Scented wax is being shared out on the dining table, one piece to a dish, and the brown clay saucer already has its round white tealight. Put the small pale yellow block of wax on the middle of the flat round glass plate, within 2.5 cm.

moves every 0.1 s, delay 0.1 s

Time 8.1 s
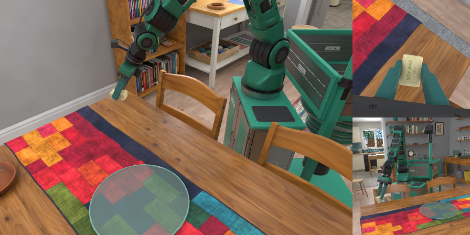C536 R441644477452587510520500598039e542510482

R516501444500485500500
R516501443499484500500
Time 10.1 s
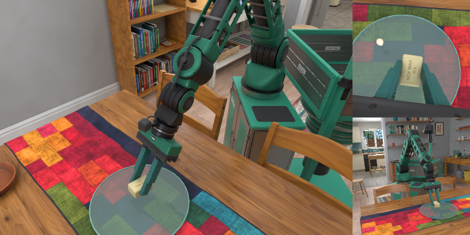C536 R473657373461586468436500577039e545524450

hold
hold
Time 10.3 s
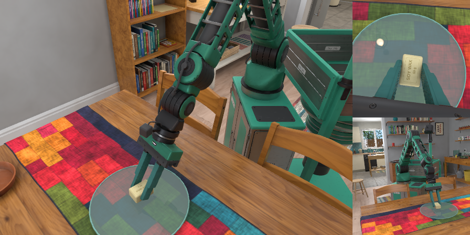C536 R474659372461586467436500577039e544525448

hold
R499501500
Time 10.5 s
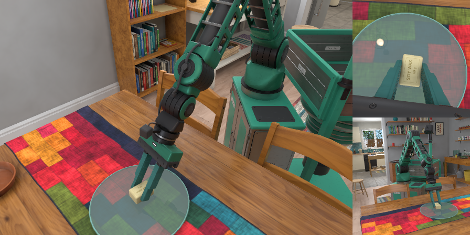C536 R474660372461586467436500577039e544525448

R499501499
R498502495
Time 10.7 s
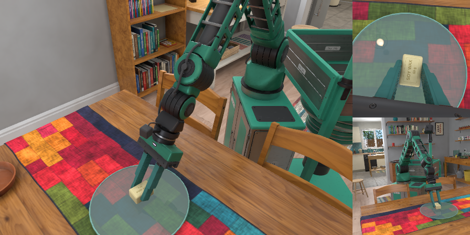C536 R474660372461586467436500577039e544525448

R497503491
R497505492
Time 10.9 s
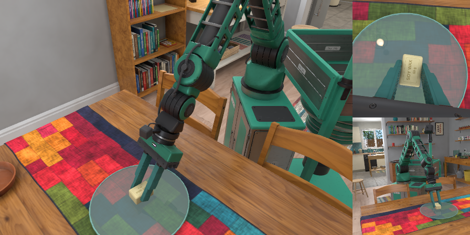C536 R474660371461586467436500577039e544526448

R497505495
R498504499
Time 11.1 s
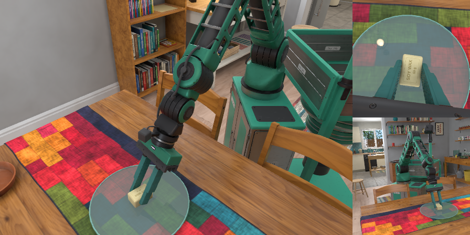C536 R473661369461586467436500577039e543527446

R499503500500500500535
hold
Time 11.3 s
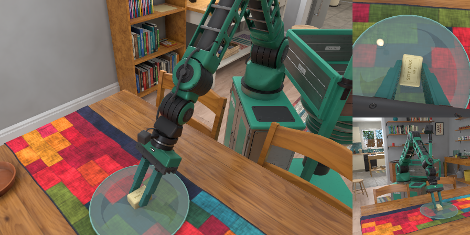C536 R473662369461586467436500577039e543528446

hold
hold
